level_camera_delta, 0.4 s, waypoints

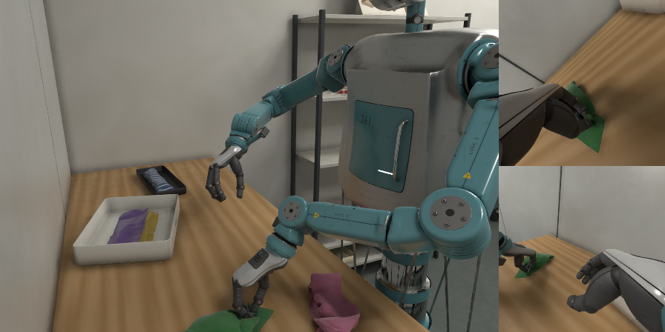R -57 359 946, 20 86 -46, -84 -9 -53, 36, tips 15 21 124, 21 72 125, 4 72 125. L -4 515 683, 0 100 0, 90 0 44, 0, tips 16 -42 123, 22 -56 125, 4 -55 124. Base. Camera 532, -1 29 96, 100 2 0

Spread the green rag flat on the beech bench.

R497500501496500497501t500500500i500499500m500499500 L495477498499501502500t502479491i498515494m501507497 B500500500
